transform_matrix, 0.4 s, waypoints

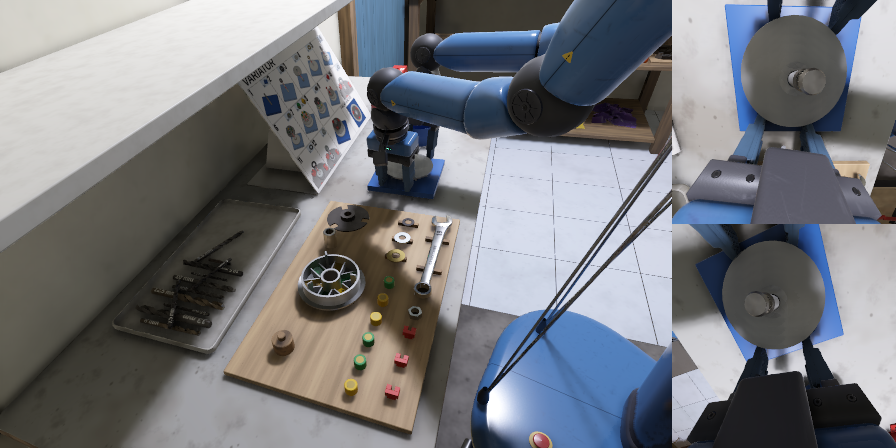R 521 -138 35, 0 16 -99, 100 4 0, 50. L 515 -7 31, 1 -16 -99, -100 -4 0, 51. Base. Camera 164 693 544, 47 -62 -62, -84 -54 -9
right matrix: -0.043 0.999 -0.004 0.521 0.986 0.043 0.160 -0.138 0.160 0.003 -0.987 0.035; gripper: 0.050
left matrix: 0.042 -0.999 0.006 0.515 -0.987 -0.042 -0.155 -0.007 0.156 0.000 -0.988 0.031; gripper: 0.051
base: 0.000 0.000 0.000

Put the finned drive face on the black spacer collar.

right matrix: -0.049 0.999 -0.006 0.522 0.983 0.049 0.177 -0.150 0.177 0.003 -0.984 0.052; gripper: 0.043
left matrix: 0.045 -0.999 0.010 0.514 -0.985 -0.046 -0.169 0.009 0.169 -0.002 -0.986 0.046; gripper: 0.050
